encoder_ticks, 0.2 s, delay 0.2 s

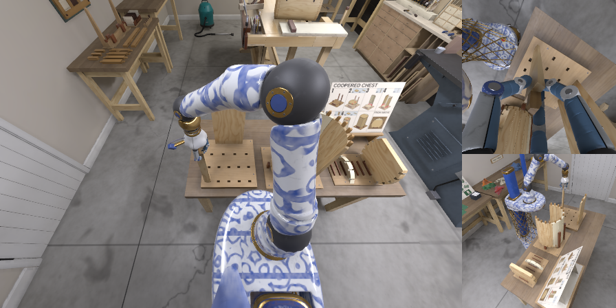R joints -13 23 37 109 -17 53 58, 369 287 291, 0 0 -100, 100 0 0, 7, tips 0 -21 147, 5 4 147, -6 4 147. Torso joints 581. Base. Head 0 58. Camera 9 151 861, 53 0 -85, 0 -100 0
1901,2312,2464,3292,1854,2651,2702,7,0,-21,147,5,4,147,-6,4,147,581,0,0,2048,2049,2708

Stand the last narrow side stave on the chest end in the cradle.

1910,2291,2472,3278,1872,2681,2687,7,0,-4,139,-15,-9,132,12,-7,132,581,0,0,2048,2049,2708
